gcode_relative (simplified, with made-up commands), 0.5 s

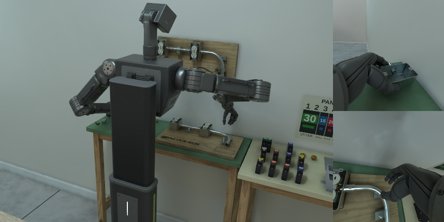R 477 -289 999, -11 16 -98, 81 -55 -18, 28, tips 12 19 104, 20 59 105, 5 59 105, -8 34 55, -18 33 50. L 478 478 919, 79 -4 -62, -5 -100 0, 46, tips 13 -9 104, 18 -67 105, 3 -67 105, -11 -66 102, -23 -65 92. Base. Camera -1196 -639 1717, 85 38 -36, 41 -91 3

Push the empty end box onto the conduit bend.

T2 G91 G1 X0.0 Y0.0 Z0.0 A0.0 B0.0 C0.0 S29.7
T2 M100 (thumb) 1.6 -11.8 -8.9
T2 M100 (index) 0.3 9.1 -4.2
T2 M100 (middle) 0.7 6.6 -1.6
T2 M100 (ring) -0.1 2.2 0.1
T2 M100 (little) 0.7 3.9 0.0
